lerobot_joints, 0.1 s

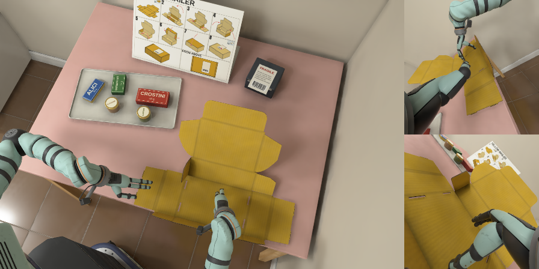R joints 43 36 -13 91 79 -93 14, 591 -214 828, 0 -1 -100, 78 63 -1, 81, tips 15 -8 103, 18 90 104, 4 88 107. L joints 58 47 -45 129 82 -97 65, 428 62 890, -3 3 -100, -71 70 4, 32, tips 57 -79 48, 22 -121 81, 4 -128 87. Torso joints 195. Base. Camera 368 -327 2080, 29 24 -93, 64 -77 0
{"right_j1.pos": 43.4, "right_j2.pos": 35.6, "right_j3.pos": -12.6, "right_j4.pos": 91.0, "right_j5.pos": 79.0, "right_j6.pos": -92.6, "right_j7.pos": 14.3, "right_grip.pos": 100, "right_thumb_x.pos": 14.9, "right_thumb_y.pos": -8.2, "right_thumb_z.pos": 103.4, "right_index_x.pos": 17.8, "right_index_y.pos": 89.8, "right_index_z.pos": 104.0, "right_middle_x.pos": 4.2, "right_middle_y.pos": 88.5, "right_middle_z.pos": 107.1, "left_j1.pos": 58.0, "left_j2.pos": 47.4, "left_j3.pos": -45.3, "left_j4.pos": 129.1, "left_j5.pos": 81.5, "left_j6.pos": -96.8, "left_j7.pos": 65.1, "left_grip.pos": 40, "left_thumb_x.pos": 56.7, "left_thumb_y.pos": -79.3, "left_thumb_z.pos": 47.8, "left_index_x.pos": 22.3, "left_index_y.pos": -121.0, "left_index_z.pos": 81.2, "left_middle_x.pos": 3.9, "left_middle_y.pos": -127.7, "left_middle_z.pos": 87.4, "t1.pos": 195.1, "forward.pos": 0.0, "left.pos": 0.0, "turn_left.pos": 0.0}

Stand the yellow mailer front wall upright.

{"right_j1.pos": 47.1, "right_j2.pos": 38.2, "right_j3.pos": -12.8, "right_j4.pos": 92.5, "right_j5.pos": 84.0, "right_j6.pos": -97.6, "right_j7.pos": 19.4, "right_grip.pos": 100, "right_thumb_x.pos": 13.1, "right_thumb_y.pos": -9.4, "right_thumb_z.pos": 103.8, "right_index_x.pos": 17.8, "right_index_y.pos": 89.7, "right_index_z.pos": 104.2, "right_middle_x.pos": 3.2, "right_middle_y.pos": 89.6, "right_middle_z.pos": 105.0, "left_j1.pos": 57.8, "left_j2.pos": 47.3, "left_j3.pos": -45.4, "left_j4.pos": 128.9, "left_j5.pos": 81.3, "left_j6.pos": -96.6, "left_j7.pos": 64.9, "left_grip.pos": 40, "left_thumb_x.pos": 56.7, "left_thumb_y.pos": -79.3, "left_thumb_z.pos": 47.8, "left_index_x.pos": 22.6, "left_index_y.pos": -121.2, "left_index_z.pos": 79.9, "left_middle_x.pos": 3.9, "left_middle_y.pos": -130.7, "left_middle_z.pos": 83.3, "t1.pos": 195.6, "forward.pos": -0.2, "left.pos": 0.0, "turn_left.pos": 0.0}
